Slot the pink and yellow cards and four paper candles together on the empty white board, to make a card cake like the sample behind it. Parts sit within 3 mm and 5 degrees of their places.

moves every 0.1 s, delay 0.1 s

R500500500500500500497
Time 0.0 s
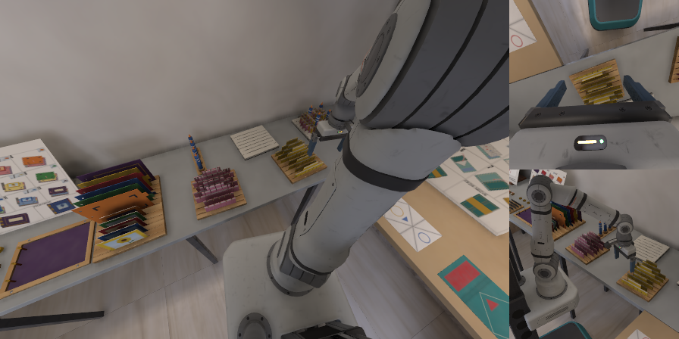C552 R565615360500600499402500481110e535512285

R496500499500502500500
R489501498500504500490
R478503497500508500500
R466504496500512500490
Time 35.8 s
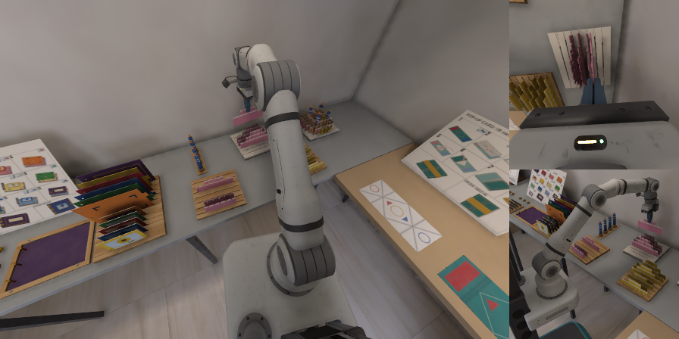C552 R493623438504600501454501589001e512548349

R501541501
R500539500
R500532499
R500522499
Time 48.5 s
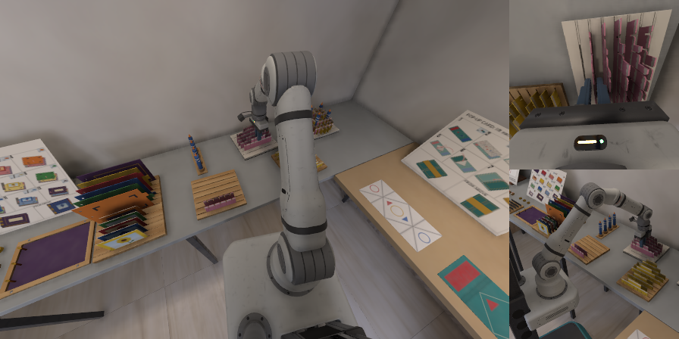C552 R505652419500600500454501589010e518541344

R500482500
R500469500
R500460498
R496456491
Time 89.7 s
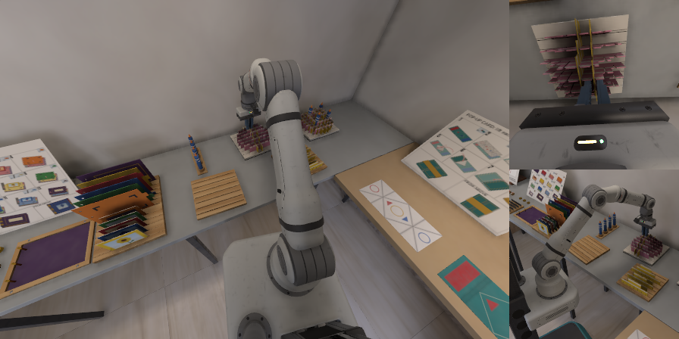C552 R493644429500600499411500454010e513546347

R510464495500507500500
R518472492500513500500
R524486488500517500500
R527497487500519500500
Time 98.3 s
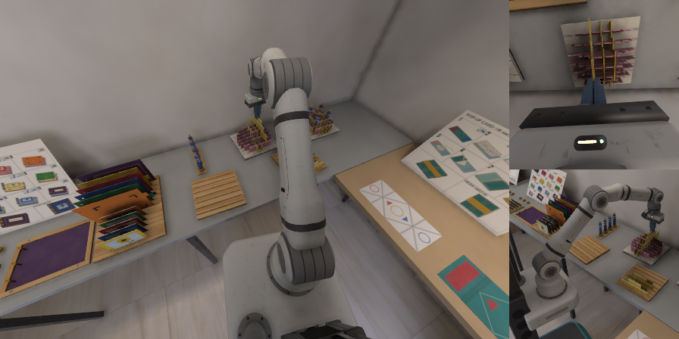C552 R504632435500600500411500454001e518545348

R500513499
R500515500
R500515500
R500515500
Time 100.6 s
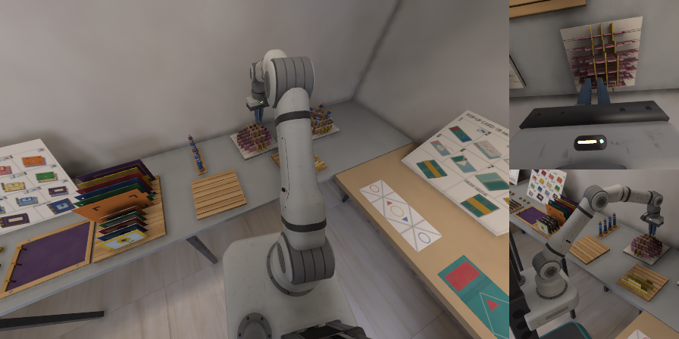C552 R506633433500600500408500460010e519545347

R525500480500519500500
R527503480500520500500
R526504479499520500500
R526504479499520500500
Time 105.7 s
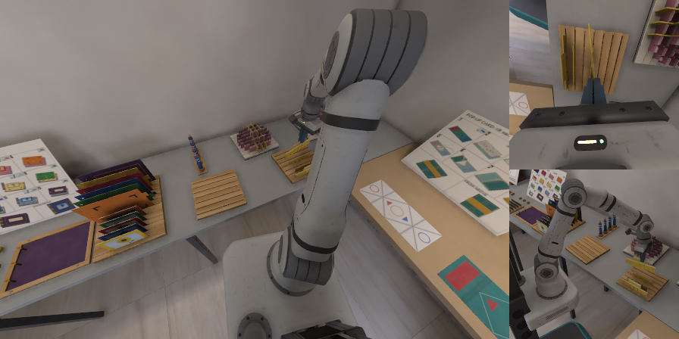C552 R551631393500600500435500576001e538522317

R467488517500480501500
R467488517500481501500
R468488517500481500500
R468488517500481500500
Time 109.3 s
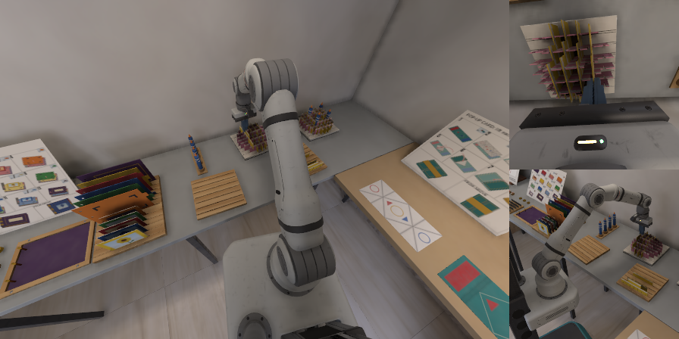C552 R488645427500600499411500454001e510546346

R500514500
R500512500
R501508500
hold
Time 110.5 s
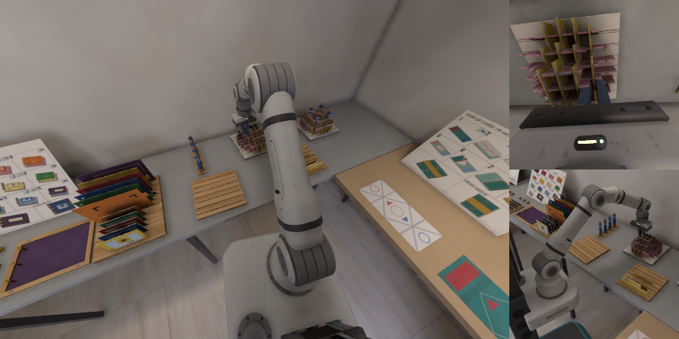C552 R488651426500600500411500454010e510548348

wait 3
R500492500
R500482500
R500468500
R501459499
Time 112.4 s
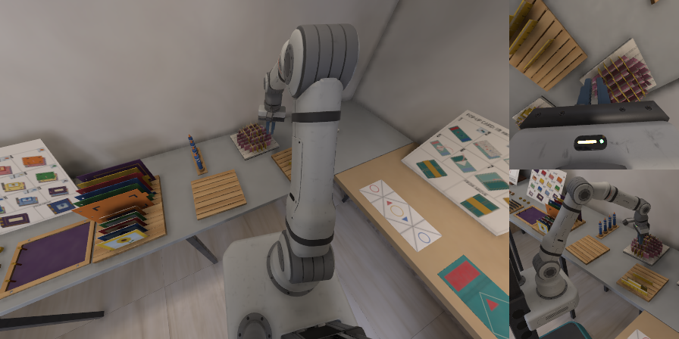C552 R520632406500600500401500514010e525527327

R536506478500520500500
R535505478500520500500
R535505478500520500500
R535505478500519500500
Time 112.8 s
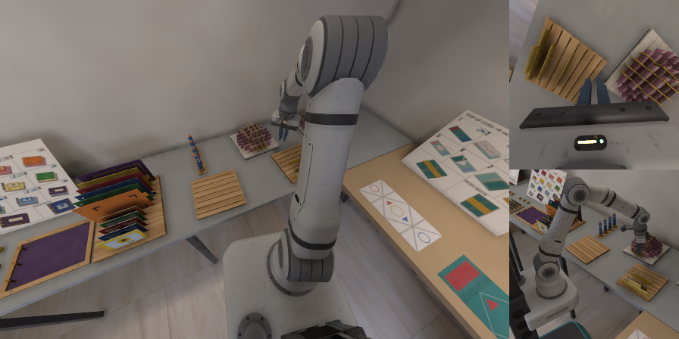C552 R534635397500600500409500541010e531524322

R535505478500519499500
R535506478499520499500
R535506479499520500500
R535506478500519500500
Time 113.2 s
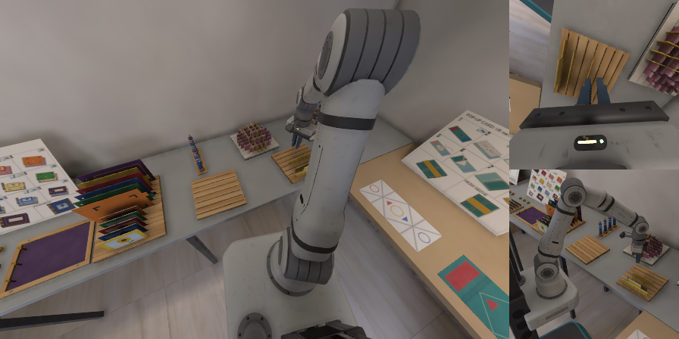C552 R548637388500600499424500565010e536522317

R535505478500519500500
R535506478500519499500
R532510480500518500500
R527514483500515500500
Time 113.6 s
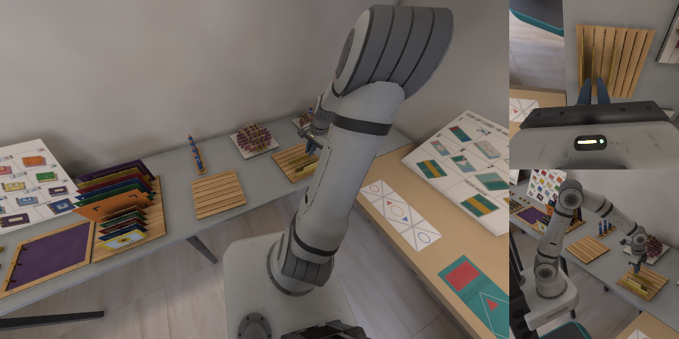C552 R562640379500600500444500583010e541520313

R517517489499510500500
R508517495499504499500
R501511499
R500504500
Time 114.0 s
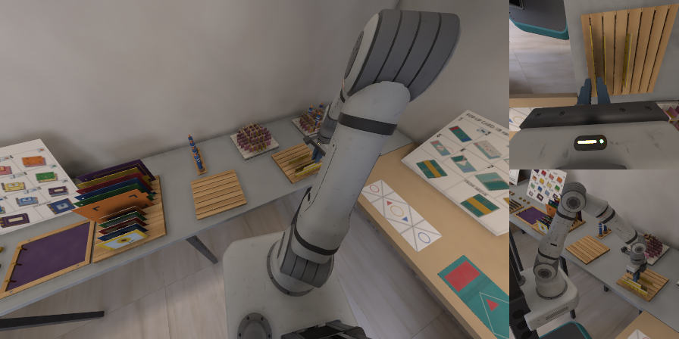C552 R568646375500600499454501589010e545522314

hold
hold
R500507500
R499513500
R500517500
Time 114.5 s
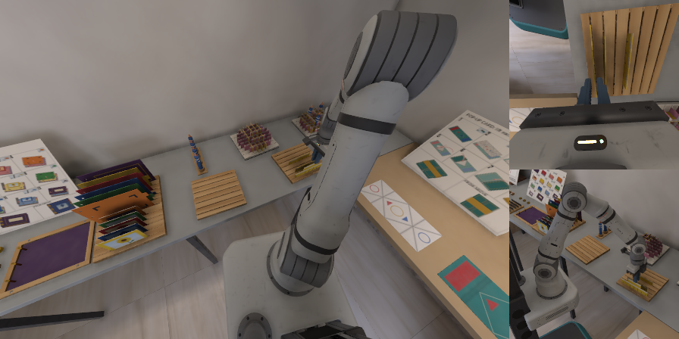C552 R568648376500600499454501589010e546522316

R500515500
R500510500
hold
hold
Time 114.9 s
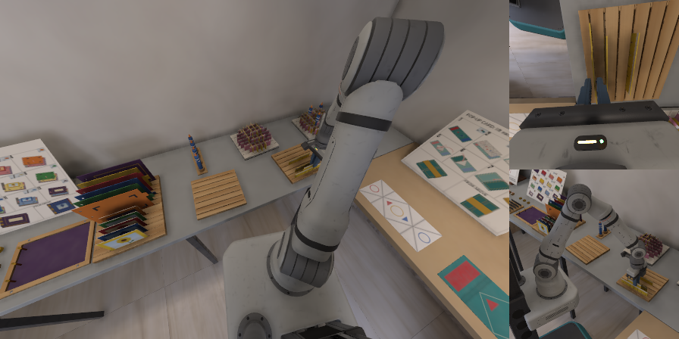C552 R568654376500600499454501589010e547524320

R500499500500500500490
hold
R500500500
hold
hold
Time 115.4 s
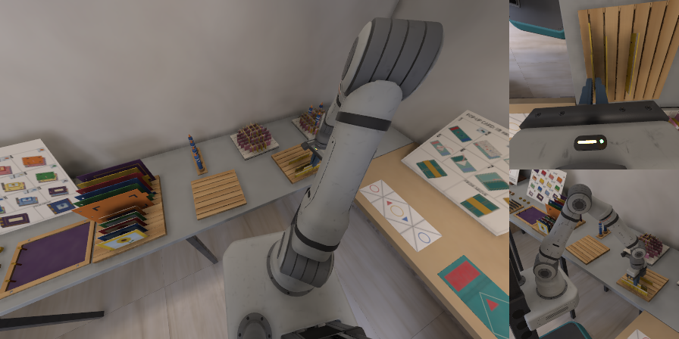C552 R568654376500600499454501589002e547524320

hold
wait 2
R500492500
R499481500
R497466503501498500500
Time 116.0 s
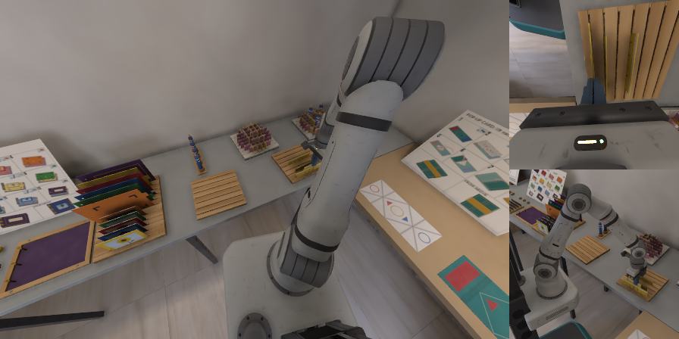C552 R568652376500600499454501589001e547524319

R493458507501495500500
R485460516500489500500
R478470523499483500500
R474479528499480500500
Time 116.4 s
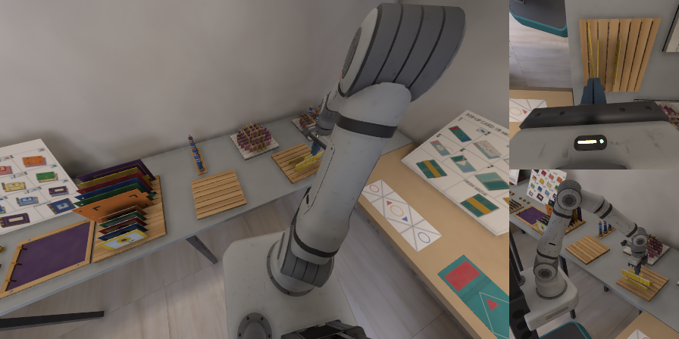C552 R564636380500600500445500583001e543520312

R473485528500479500500
R472487528500479500500
R472487528500479501500
R473487529500480501500
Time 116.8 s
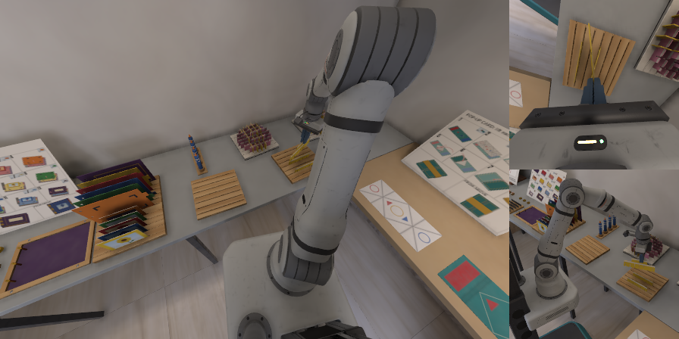C552 R553630391501600499423501564001e539521315

R473487528500480500500
R473487528500480500500
R473487528501479500500
R473487528501479501500
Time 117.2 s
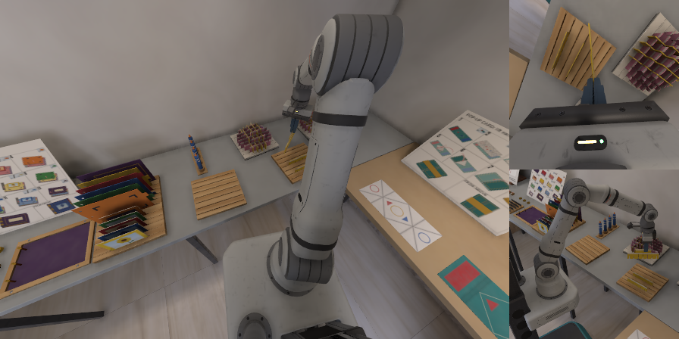C552 R542625403500600499408501539001e535523321

R472487528500479500500
R472487529500480500500
R473487529500480500500
R474486528500480501500
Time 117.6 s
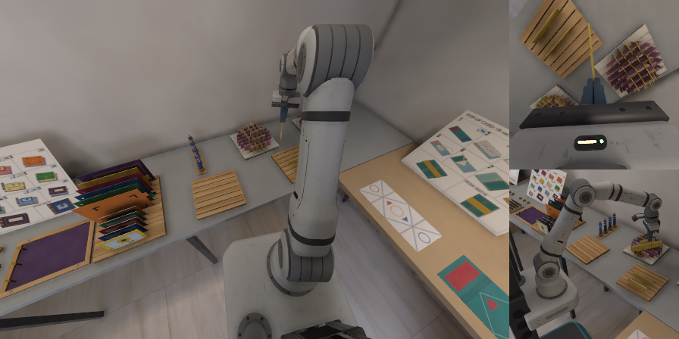C552 R531619415501600499401501511001e531527327

R473487527500479500500
R473487528501479500500
R472488528501479500500
R473489528500480500500
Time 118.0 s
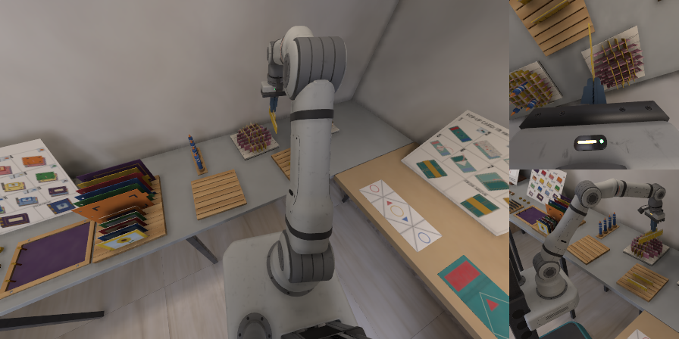C552 R520614426501600499402501481001e526533335

R474493527500481500500
R478509523500484500500
R484527517500487501500
R492540509
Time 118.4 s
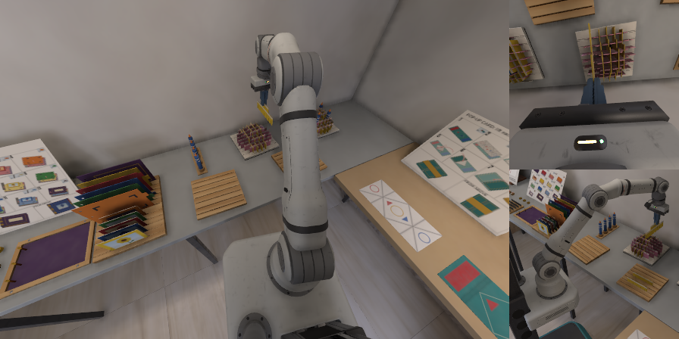C552 R511613436501600499409500459001e522542345

R497541503501498500500
R500534499
R500524499
R500513500
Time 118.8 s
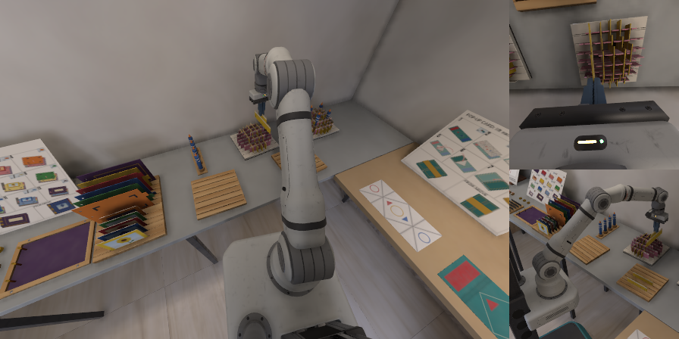C552 R509629438501600499411500454001e520547349

hold
hold
hold
R501504500
R501508499
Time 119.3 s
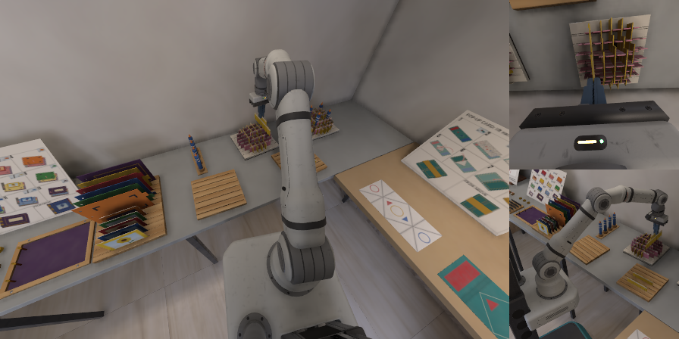C552 R509632438501600500411500454001e520547350

R500513499
R500516500
R500519500
R500520500
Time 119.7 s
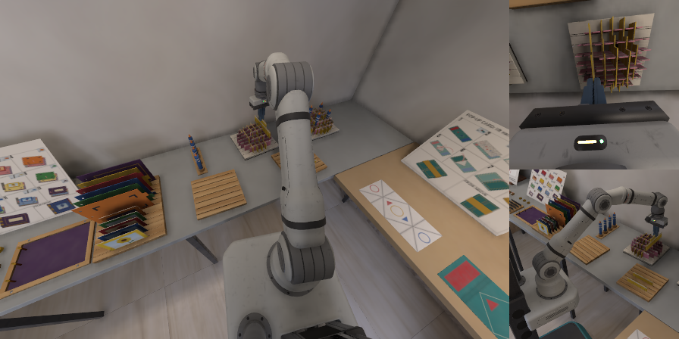C552 R509636438501600500411500454001e520549351

R500518499
R500516499
R500514500
R500515500
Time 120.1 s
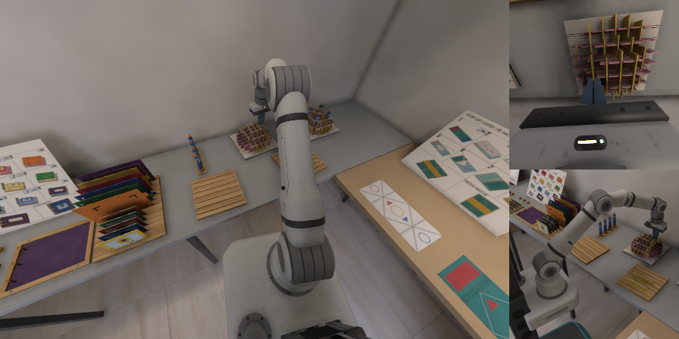C552 R509644438501600500411500454001e520551352

R500515500
R500513499
R501507499
hold
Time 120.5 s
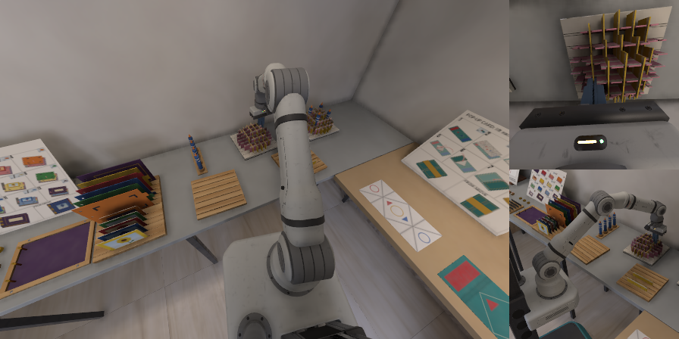C552 R509649438500600500411500454001e520553354

R500506500
hold
hold
R500500500500500500510
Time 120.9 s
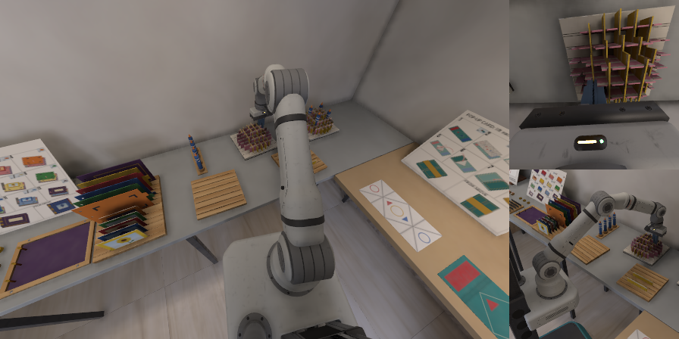C552 R509650438501600500411500454001e520553354

R500500500500500500509
hold
hold
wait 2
R500491500
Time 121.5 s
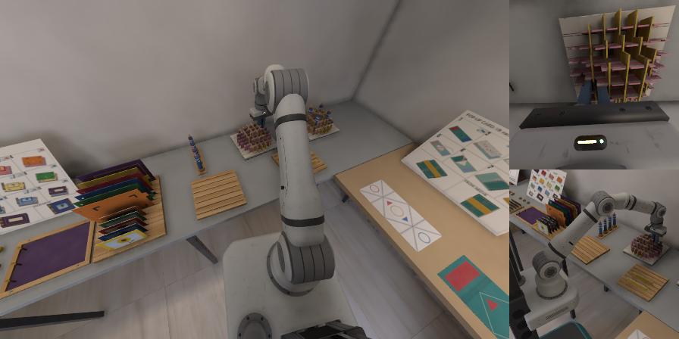C552 R509651438501600500411500454010e520553354

R500480499
R501466499
R502458498500501500500
R507459493500507500500
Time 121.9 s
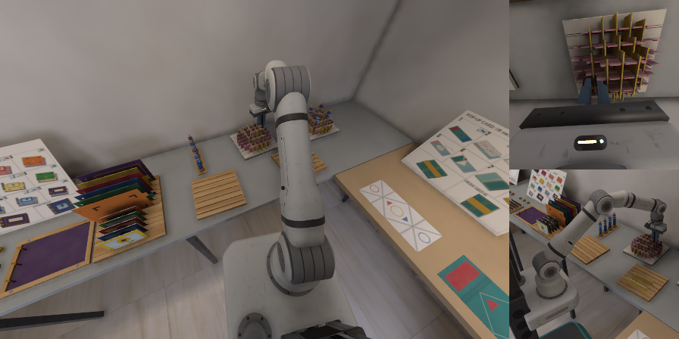C552 R509643438501600500411500454010e520550352

R513468486500513500500
R518485481500518500500
R520500479499520500500
R521508479499521500500
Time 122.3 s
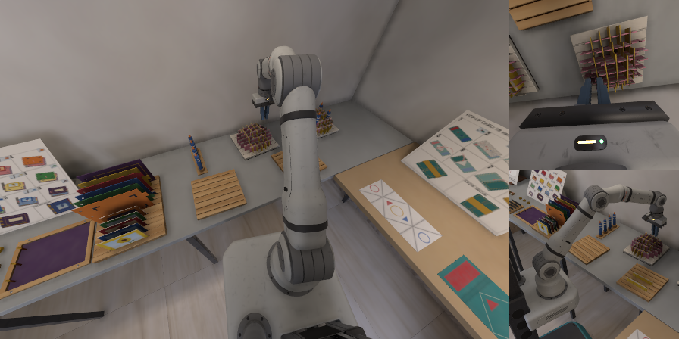C552 R514631433501600500405501468010e522542346

R521508479500520500500
R521508478500520500500
R520508478500521500500
R520509478500521500500
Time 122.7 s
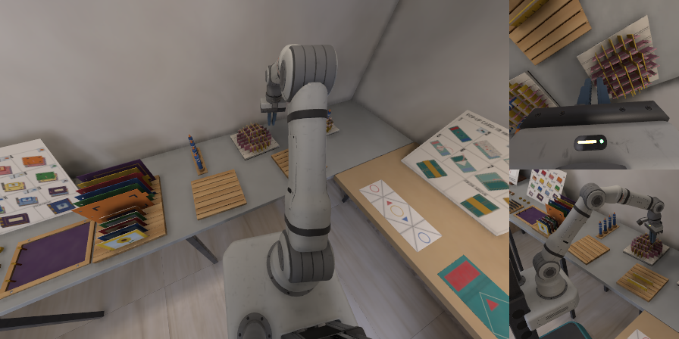C552 R522634424501600500400501497010e526537340

R521507478500521500500
R521508478500520500500
R521508479499520500500
R520508479499520500500
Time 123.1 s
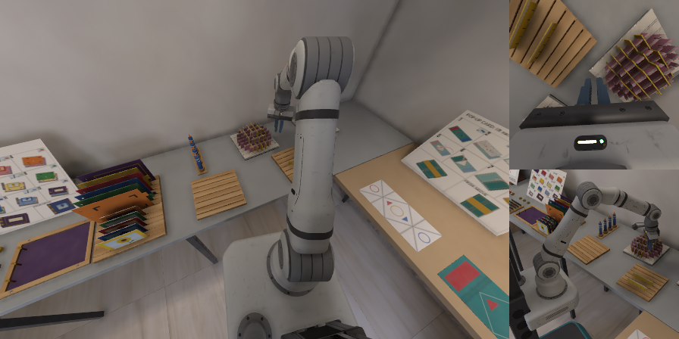C552 R530637415500600500404500526010e530533335

R520508479500521500500
R520508478500521500500
R521508478500521500500
R521508478500520500500
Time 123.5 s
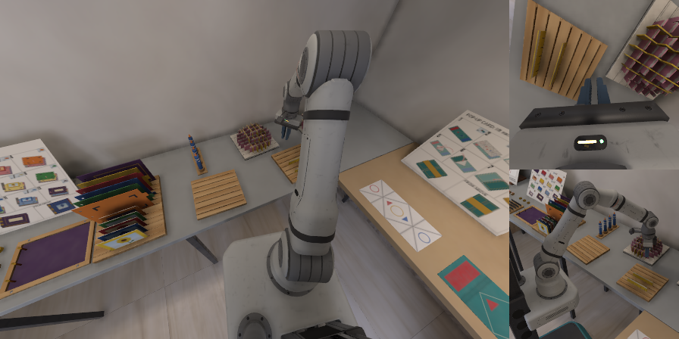C552 R539641407500600499415500553010e534530331

R521508478500520500500
R521508479500520500500
R521509479500521500500
R519512480500519500500
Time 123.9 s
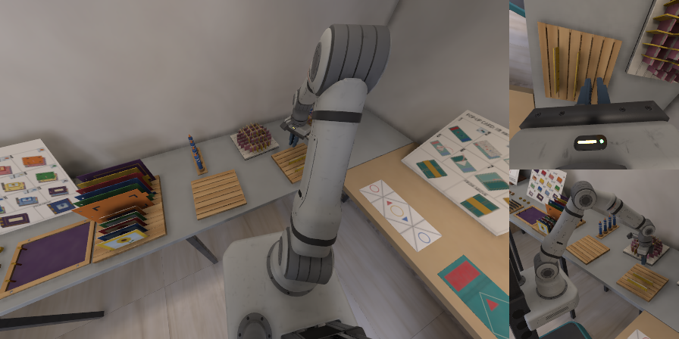C552 R547644398500600499434500575010e537527327

R517515482500517500500
R511518488499511500500
R505518495499505500500
R501512499
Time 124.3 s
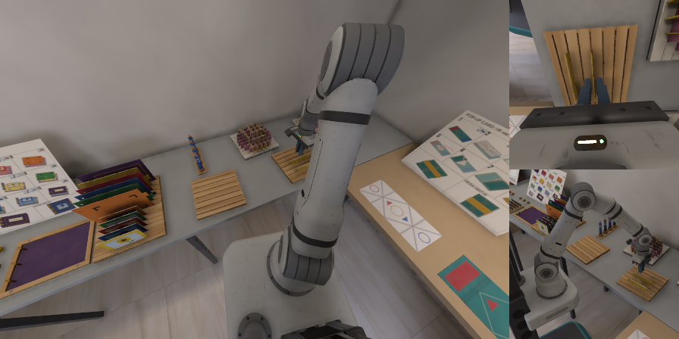C552 R554650391499600499453500588010e541527326

hold
hold
R500500500
R500501500
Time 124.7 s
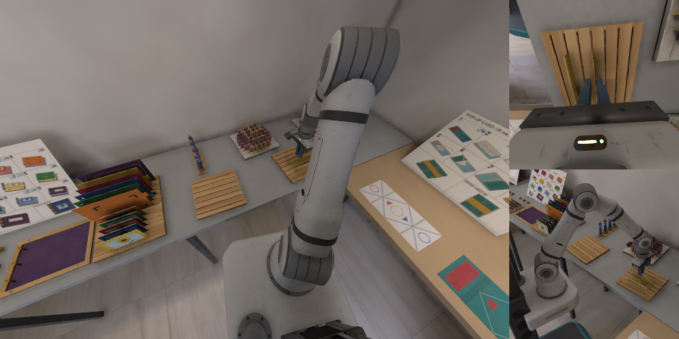C552 R554653390500600499454501589010e541528328

R500507500
R501513500
R501516501
R500515500
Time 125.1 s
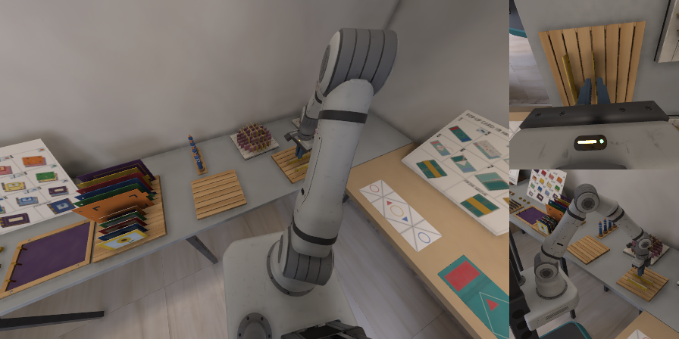C552 R554656390500600499454501589010e542529329

R500510500
hold
R500500500
R500499500500500500490
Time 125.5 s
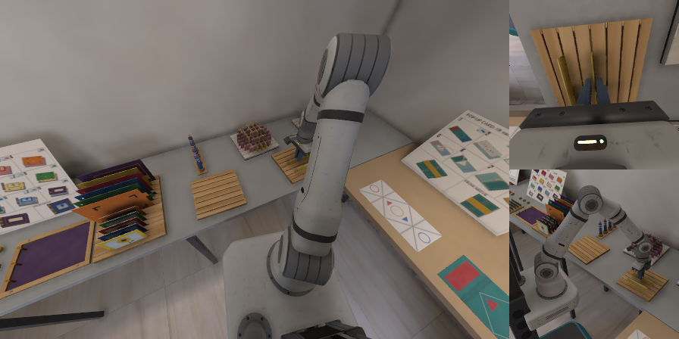C552 R554660391500600499454501589010e542531332

hold
hold
hold
hold
